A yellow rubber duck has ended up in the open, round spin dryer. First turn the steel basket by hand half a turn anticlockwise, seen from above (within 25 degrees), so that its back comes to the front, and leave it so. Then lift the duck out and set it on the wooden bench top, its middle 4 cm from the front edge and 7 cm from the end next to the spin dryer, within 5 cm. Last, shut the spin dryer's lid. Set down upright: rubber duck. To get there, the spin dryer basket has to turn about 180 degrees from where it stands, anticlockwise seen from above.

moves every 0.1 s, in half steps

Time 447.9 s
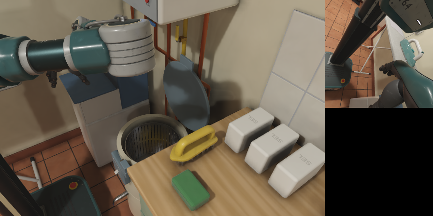C543 R418629422498599517400498500096t515488623i521606624m504606625r487607622l472604602e481555355

R483566496530558537500
R491552509526560533500
R500540520520564532500
R511530527515568529500
R522524532511570527500e486514463
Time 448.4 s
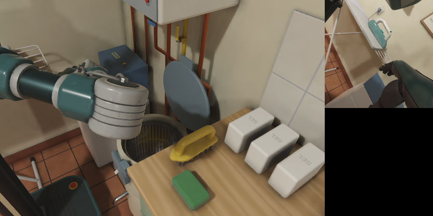C543 R418640426487591539420468550096t515488623i521606624m504606625r487607622l472604602e477573331

R528522531509568525500
R535520528509568523500e513456527
R543520526510570519500e506488517
R554522520508572517500e495530487
R558524514506574515500e487560469
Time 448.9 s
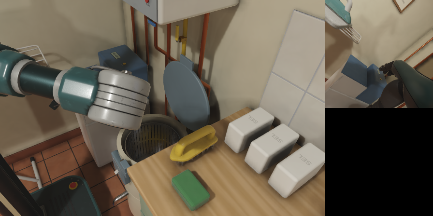C543 R429645433497586551470451582096t515488623i521606624m504606625r487607622l472604602e478571333

R561526507502574516500e480572464
R563530501496574517500e476574468
R562532497494572517500e480566482
R562534493490572517500
R562536493488572519500
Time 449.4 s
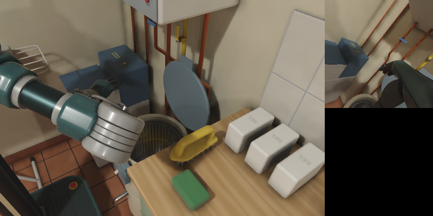C543 R446654432514590542533456584096t515488623i521606624m504606625r488607622l472604602e474587328

R562538493488572519500
R562538493488572519500e504536542
R563536491488572519500e505530548
R564536493488572521500e505526548
R564536493488574521500e501530546
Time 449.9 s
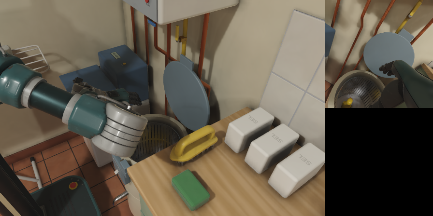C543 R463664428516596522583475549096t515488623i521606624m504606625r488607622l472604602e475595338

R564536493488574521500e499530546
R566536493488572519500e499528544
R566536493488572521500e499524544
R562534493488568519500e498520540
R555532492490560517500e498514538
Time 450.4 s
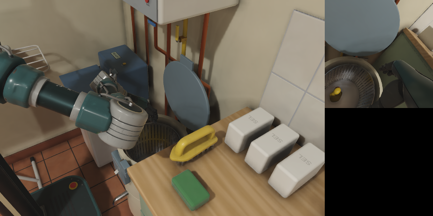C543 R479674425506600504600495492096t515488623i521606624m504606625r487607622l472604602e474602349

R544524493491548513500e502504534
R530516495495532509500e503500524
R514506500496518504500
R504502500498508502500
hold
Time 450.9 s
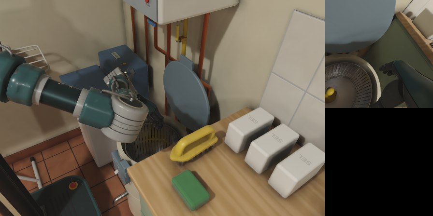C543 R484677424500600500596500471096t515488623i521606624m504606625r487607622l472604602e474603354

hold
hold
R496510500500502498500
R494524503498504496500
R490548503495510492500
R486568503495514488500
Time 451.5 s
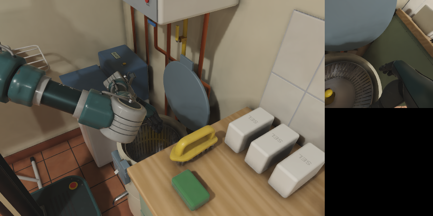C543 R484684424503600498594496467096t515488623i521606624m504606625r487607622l472604602e473606357

R482588504493518487500e467556552
R482598504492522485500e460560561
R480604504492522483500e449564566
R480606504492522483500e439566567
R480604504492522483500e431564570
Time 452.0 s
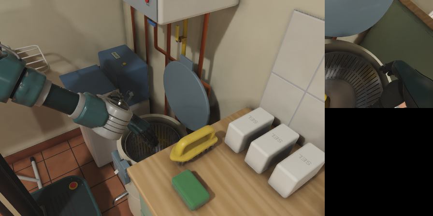C543 R480709425515598489585481450096t515488623i521606624m504606625r487607622l472604602e461621372

R482602504492520485500e423560573
R486596503495516487500e419552571
R490588503497512490500e417542567
R492574499e426532556
R495560492500502498500e438522541
